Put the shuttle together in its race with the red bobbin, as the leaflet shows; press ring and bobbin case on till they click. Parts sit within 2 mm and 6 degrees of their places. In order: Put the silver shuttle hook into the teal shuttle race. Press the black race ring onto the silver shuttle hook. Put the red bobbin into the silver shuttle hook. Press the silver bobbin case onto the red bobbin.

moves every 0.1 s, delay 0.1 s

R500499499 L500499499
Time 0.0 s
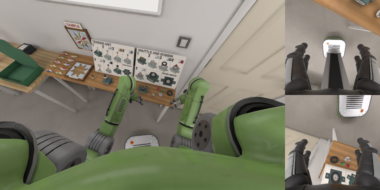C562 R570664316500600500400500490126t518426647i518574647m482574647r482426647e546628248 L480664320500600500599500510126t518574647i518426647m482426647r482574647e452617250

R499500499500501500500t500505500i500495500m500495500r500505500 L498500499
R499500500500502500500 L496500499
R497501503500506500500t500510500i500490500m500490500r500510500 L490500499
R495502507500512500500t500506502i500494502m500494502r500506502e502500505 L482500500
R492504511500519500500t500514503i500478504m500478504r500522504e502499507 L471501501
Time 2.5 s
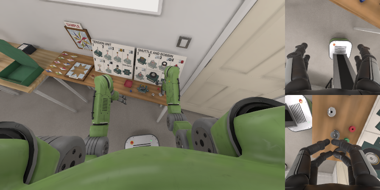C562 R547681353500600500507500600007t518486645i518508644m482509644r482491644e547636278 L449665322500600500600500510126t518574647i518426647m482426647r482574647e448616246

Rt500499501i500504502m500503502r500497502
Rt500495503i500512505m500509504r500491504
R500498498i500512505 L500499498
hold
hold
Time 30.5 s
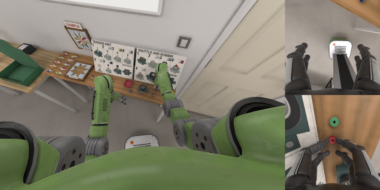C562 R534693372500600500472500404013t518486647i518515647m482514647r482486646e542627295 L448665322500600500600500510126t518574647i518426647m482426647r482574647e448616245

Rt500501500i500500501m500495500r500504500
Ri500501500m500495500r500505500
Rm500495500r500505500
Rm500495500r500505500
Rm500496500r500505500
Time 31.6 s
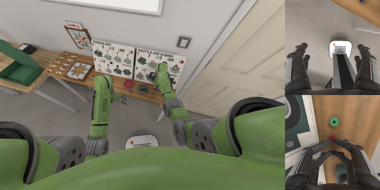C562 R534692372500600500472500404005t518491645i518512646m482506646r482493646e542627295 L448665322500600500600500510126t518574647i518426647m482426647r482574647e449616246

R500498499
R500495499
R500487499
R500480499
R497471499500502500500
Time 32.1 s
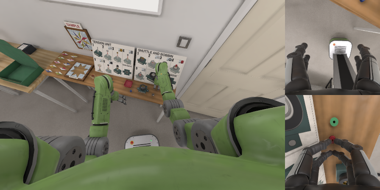C562 R534689372500600500472500404005t518491645i518511646m482506646r482493646e542626295 L448665321500600500600500510126t518574647i518426647m482426647r482574647e448616245

R493466499500506500500
R486466500500512500500
R479470500499518500500
R470478501499525500500
R465486502500531500500
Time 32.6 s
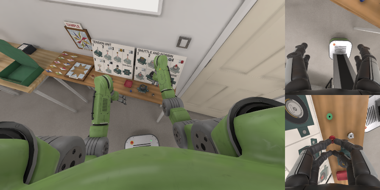C562 R527673372500600500452500412005t518491645i518511646m482506646r482493646e538622297 L448665322500600500600500510126t518574647i518426647m482426647r482574647e448616246

R462493501500533500500
R461497501500534501500
R463499501500532501500
R467499501500529500500
R474499500500523500500
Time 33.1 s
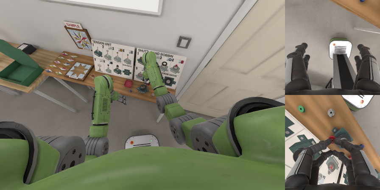C562 R507671373500600500411500454005t518491645i518511646m482506646r482493646e530620301 L449665322500600500600500510126t518574647i518426647m482426647r482574647e449616245

R481499499500517501500
R489499499500511501500
R496499500501506500500
R499499500
hold
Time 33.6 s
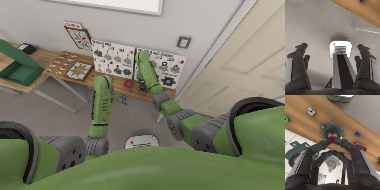C562 R499671374500600500403501477005t518491645i518511646m482506646r482493646e527619302 L449665321500600500600500510126t518574647i518426647m482426647r482574647e449616245

hold
hold
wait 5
R501501498
R501503498
R501507498
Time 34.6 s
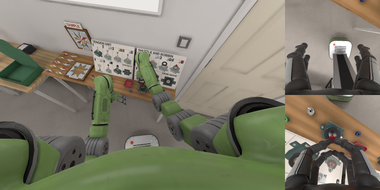C562 R499671374500600500403500476005t518491645i518511646m482506646r482493646e527619302 L449665321500600500600500510126t518574647i518426647m482426647r482574647e449616245

R500509498
R501512498
R501513499
R501513499
R501511498
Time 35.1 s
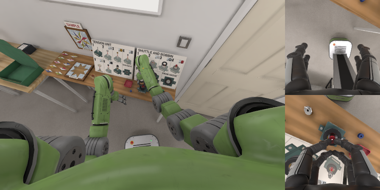C562 R499678373500600500403500476005t518491645i518511646m482506646r482493646e527621301 L449665321500600500600500510126t518574647i518426647m482426647r482574647e449616245

R500508498
R500506499
R501504499
R501502499
hold
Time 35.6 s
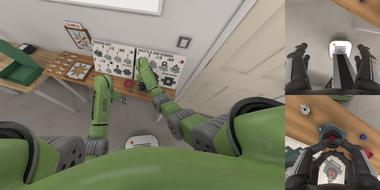C562 R500681373500600500403500476005t518491645i518511646m482506646r482493646e527622301 L449665321500600500600500510126t518574647i518426647m482426647r482574647e449616245

R500500499
hold
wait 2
Rt500501500i500497499m500497499r500502499
Rt500497501i500501500m500504500r500496500
Rt500495501i500503501m500508501r500493501
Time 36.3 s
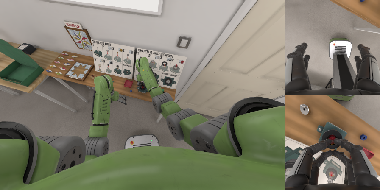C562 R499682373500600500403500476005t518490646i518511646m482507646r482492646e527622301 L449665321500600500600500510126t518574647i518426647m482426647r482574647e449616245

Ri500504501r500493501
hold
Rr500498500
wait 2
R501497499
R501494499
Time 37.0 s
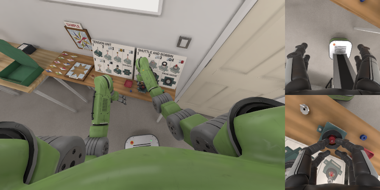C562 R499682373500600500403500476013t518486647i518514647m482514647r482486647e527622301 L449665321500600500600500510126t518574647i518426647m482426647r482574647e449616245

R502490498500504500500
R504487496500509500500t500499500m500501500r500499500
R508485494500515500500
R511486492500522500500
R513490490499528500500
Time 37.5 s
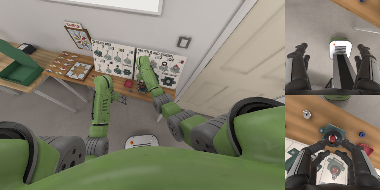C562 R502676372500600501400500493014t518485647i518514647m482515647r482485647e529623299 L449665321500600500600500510126t518574647i518426647m482426647r482574647e449616245

R514495489499532500500
R515498488500534500500
R516500488500535500500
R517500488500535500500
R516501487499534500500
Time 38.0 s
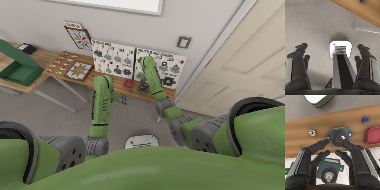C562 R509674366500600501414499551014t518485647i518514647m482515647r482485647e533628293 L449665322500600500600500510126t518574647i518426647m482426647r482574647e449616245

R516501487499534500500
R518502487500535499500
R519504486500534499500
R520506485500534500500
R520508485500532500500
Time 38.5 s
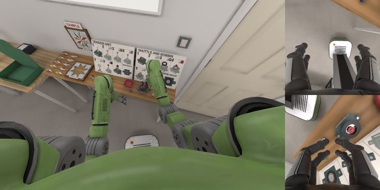C562 R519675359500600500462500592014t518485647i518514647m482515647r482485647e538633286 L449665322500600500600500510126t518574647i518426647m482426647r482574647e449616245

R520510484499528500500
R518509486499522500500
R514508490500516500500
R509506493500510499500
R504503496500505500500
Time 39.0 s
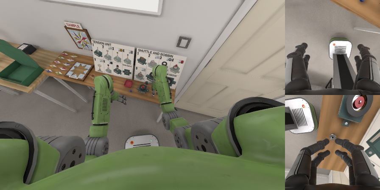C562 R528680353500600500503500600014t518485647i518514647m482515647r482485647e541637279 L448665322500600500600500510126t518574647i518426647m482426647r482574647e448616246

R501500498
hold
hold
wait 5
R501501499500501500500
R501504499500502500500
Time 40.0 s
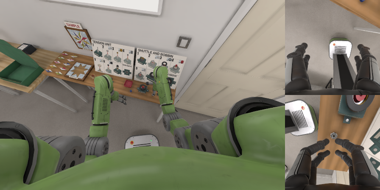C562 R528681352500600500506500600014t518485647i518514647m482515647r482485647e542637279 L448665322500600500600500510126t518574647i518426647m482426647r482574647e449616246

R500508499500503500500
R500511498500504500500
R500514498500504500500
R501516498500504500500
R501514499501503500500
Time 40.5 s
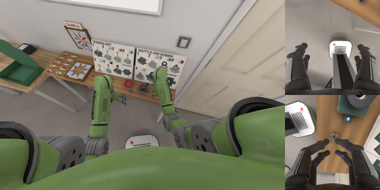C562 R528687352500600499512501599014t518485647i518515647m482515647r482485647e542638278 L448665322500600500600500510126t518574647i518426647m482426647r482574647e448616246

R500510499
R500506499
R500503499
R500501499
hold
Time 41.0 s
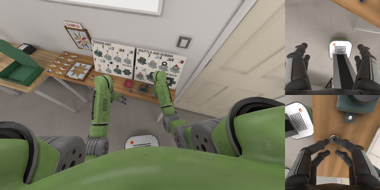C562 R528691352500600500514500599014t518485647i518515647m482515647r482485647e542639277 L448665322500600500600500510126t518574647i518426647m482426647r482574647e448616246

hold
Rt500505500i500495500m500494500r500505500
hold
Rt500505500i500495500m500494499r500506500
Rt500505500i500495500m500493499r500506500
Rt500505500i500495500r500506500
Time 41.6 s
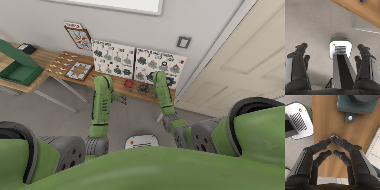C562 R528691352500600500514500599003t518491647i518510647m482508647r482491647e542639277 L448665322500600500600500510126t518574647i518426647m482426647r482574647e449616246

Rt500501500i500497500m500498500r500503500
Rt500504498i500494497m500495497r500507497
Rt500508495i500488493m500488493r500512493
Rt500511494i500484491m500484491r500516491
hold
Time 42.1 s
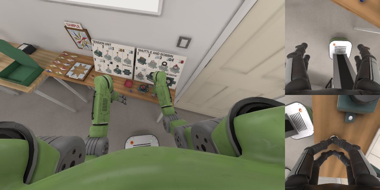C562 R528691352500600500514500599000t518493646i518507646m482505645r482494646e542639277 L448665322500600500600500510126t518574647i518426647m482426647r482574647e448616246

Rt500511495i500485493m500485493
Rr500515492
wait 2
R500497499
R500494499
R500487499
R500480500
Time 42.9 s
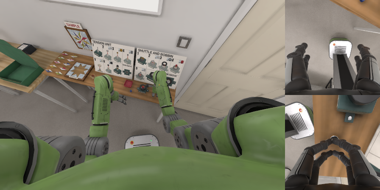C562 R528688352500600500514500599000t518493646i518507646m482505646r482494646e542639277 L448665322500600500600500510126t518574647i518426647m482426647r482574647e448616246

R498472500500495500500
R496467501500490500500
R494468503499483500500
R491473505499476499500
R489481507500470499500
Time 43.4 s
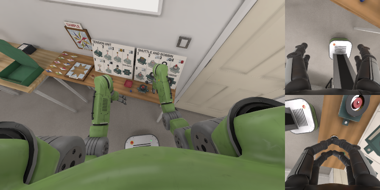C562 R526673354500600500490500600000t518493646i518507646m482505646r482494646e540634282 L448665322500600500600500510126t518574647i518426647m482426647r482574647e448616246

R488487507500466500500
R487492507499464500500
R487495507500464500500
R487497507500465501500
R487497507500465501500
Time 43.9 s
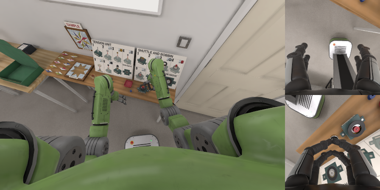C562 R519670358500600500432500574000t518493646i518507646m482505646r482494646e537630287 L449665322500600500600500510126t518574647i518426647m482426647r482574647e449616246

R487498507500464500500
R487500506501464500500
R487499507501465501500
R487499507500465501500
R488499507500464500500
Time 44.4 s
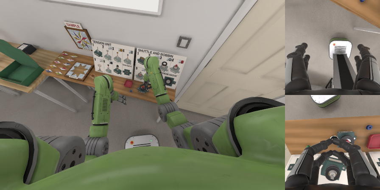C562 R512669362500600500401500517000t518493646i518507646m482505646r482494646e534626291 L449665322500600500600500510126t518574647i518426647m482426647r482574647e449616245

R488499507501464500500
R487499507501465500500
R487499507500465500500
R488499506500465501500
R488499507501465501500
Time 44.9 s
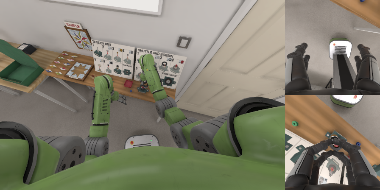C562 R505669366500600499412500453000t518493646i518507646m482505646r482494646e531622295 L449665322500600500600500510126t518574647i518426647m482426647r482574647e449616245

R487499507501464500500
R487499506500465500500
R489499506500467500500
R490499505501470501500
R492499504501477501500
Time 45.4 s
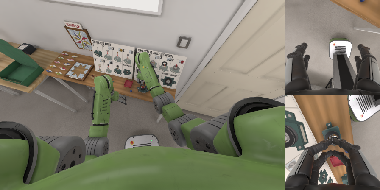C562 R499669370500600500456500410000t518493646i518507646m482505646r482494646e527617299 L449665322500600500600500510126t518574647i518426647m482426647r482574647e449616245

R494499502500483500500
R496498502500489500500e497491503 Le500501501
R499499500501495500500
R500500499501498500500
hold
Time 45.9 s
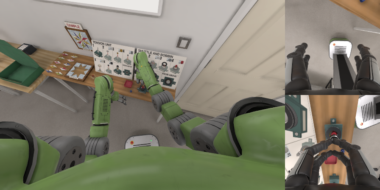C562 R497670372500600500473500404000t518493646i518507646m482505646r482494646e526616300 L449666322500600500600500510126t518574647i518426647m482426647r482574647e449617245

hold
hold
R501499499
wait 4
R501501499
R501503499
R501507499
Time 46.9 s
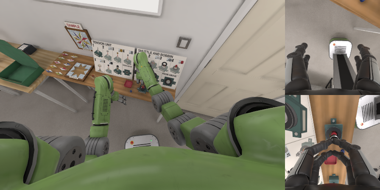C562 R497671372500600500473500404000t518493646i518507646m482505646r482494646e526616300 L449666322500600500600500510126t518574647i518426647m482426647r482574647e449617245

R501510499
R501512499500501500500
R501513499
R501513498
R501510499
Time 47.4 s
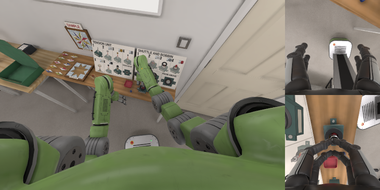C562 R497678372500600500473500404000t518493646i518507646m482505646r482494646e526618300 L449666321500600500600500510126t518574647i518426647m482426647r482574647e449617245

R500508499
R501506499
R501505499
hold
R500500499
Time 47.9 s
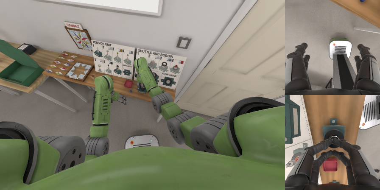C562 R497681372500600500473500404000t518493646i518507646m482505646r482494646e526619300 L449666321500600500600500510126t518574647i518426647m482426647r482574647e449617245

hold
hold
Rt500508497i500488495m500489495r500512495
Rt500503499i500496498m500496498r500504498
Rt500499500i500501500m500501500r500499500
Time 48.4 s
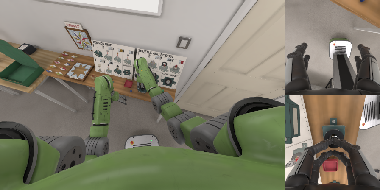C562 R497681372500600500473500404000t518492646i518507646m482506646r482494646e526619300 L449666322500600500600500510126t518574647i518426647m482426647r482574647e449617245

Ri500501500m500501500r500499500
Rt500498500i500502500m500502500r500499500
Rt500498500i500502500m500502500r500498500
Rt500495500i500505500m500505500r500495500
Rt500496500m500505500r500495500
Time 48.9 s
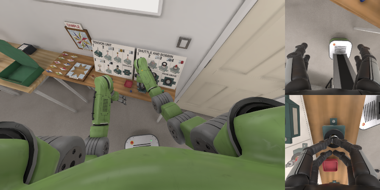C562 R497681372500600500473500404006t518489646i518511646m482509646r482491646e526619300 L449666322500600500600500510126t518574647i518426647m482426647r482574647e449617245

Rm500505500r500495500
hold
hold
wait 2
R500499498
R500498497
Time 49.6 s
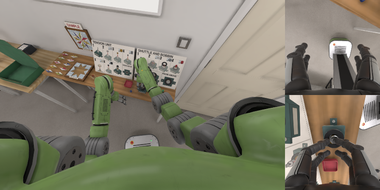C562 R497681371500600500473500404012t518486646i518514646m482514646r482486647e526619300 L449666322500600500600500510126t518574647i518426647m482426647r482574647e449617245

R500498496
R500499497
R500501498
R500502498
R500504499
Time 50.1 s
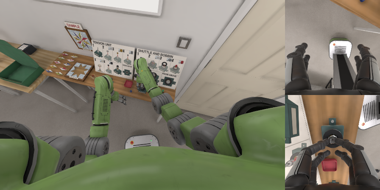C562 R496681371500600500473500404011t518486646i518514646m482514646r482486647e526620299 L449666322500600500600500510126t518574647i518426647m482426647r482574647e449617245

R500507499
R501509499i500501501
R501511499
R502512499t500499500
R502513499i500502503
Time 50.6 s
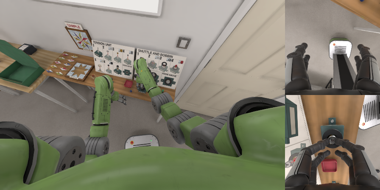C562 R496682372500600500472500404011t518485646i518513644m482514646r482486647e526619301 L448666322500600500600500510126t518574647i518426647m482426647r482574647e448617247

Rt500501500i500504503r500502500
R502512499t500506498i500497500m500493497r500508497
R502509499t500511496i500490497m500486494r500515494
R502505499t500514494i500485495m500482492r500518491
R502500499t500512495m500488495r500512494
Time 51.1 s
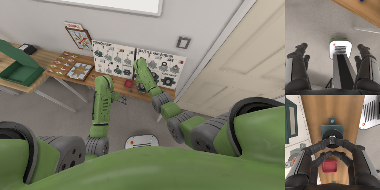C562 R496683372501600500472500404001t518491644i518508642m482506643r482495643e526619301 L449666322500600500600500510126t518574647i518426647m482426647r482574647e449617246

R501494498t500506498i500493499m500492498r500508497
R501492499t500503499i500497500m500497499r500504499
R501493501t500494502i500507504m500508503r500491503
R501497501t500493503i500509504m500508503
R501500500t500493502i500508503
